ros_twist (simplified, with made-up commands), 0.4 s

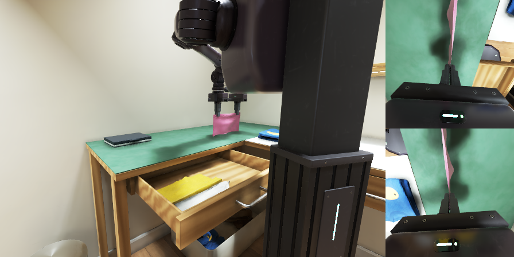R 620 -200 935, 0 0 -100, 90 43 0, 2. L 538 -31 936, 0 0 -100, -90 -43 0, 2. Base. Camera -405 365 1031, 95 -25 -17, -26 -97 0

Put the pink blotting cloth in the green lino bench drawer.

right_twist: {linear: {x: -0.054, y: 0.040, z: -0.001}, angular: {x: 0.00, y: 0.00, z: 0.00}}
right_gripper: {position: 0.003}
left_twist: {linear: {x: -0.052, y: 0.041, z: -0.003}, angular: {x: 0.00, y: 0.00, z: 0.00}}
left_gripper: {position: 0.003}
cmd_vel: {linear: {x: 0.000, y: 0.000}, angular: {z: 0.000}}
